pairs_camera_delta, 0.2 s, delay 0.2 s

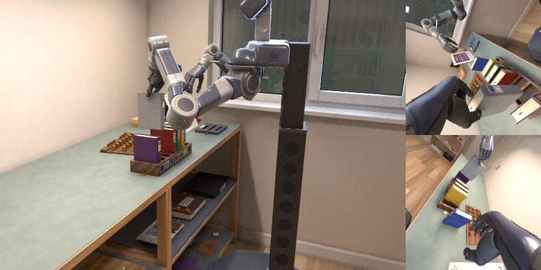R -45 -231 1982, -16 94 30, -63 14 -76, 42, tips 15 18 124, 21 75 125, 4 75 125, -12 76 122, -28 78 109. L -209 -168 1549, -50 80 33, -37 14 -92, 14, tips 15 -26 124, 15 -66 125, 6 -45 63, -10 -43 56, -22 -42 51. Base. Camera 590, 2 -96 -28

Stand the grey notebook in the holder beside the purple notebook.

R: position x=+0 y=+0 z=-1 grip=+1 thumb thumb_x=+0 thumb_y=+0 thumb_z=+0 index index_x=+0 index_y=+0 index_z=+0 middle middle_x=+0 middle_y=+0 middle_z=+0 ring ring_x=+0 ring_y=+0 ring_z=+0 little little_x=+0 little_y=+0 little_z=+0 | L: position x=+0 y=+39 z=+12 rotation rx=-1.6 ry=+0.5 rz=-2.1 grip=-14 thumb thumb_x=+3 thumb_y=-31 thumb_z=-12 index index_x=+6 index_y=+33 index_z=-14 middle middle_x=+0 middle_y=+0 middle_z=+0 ring ring_x=+0 ring_y=+1 ring_z=+0 little little_x=+0 little_y=+0 little_z=+0
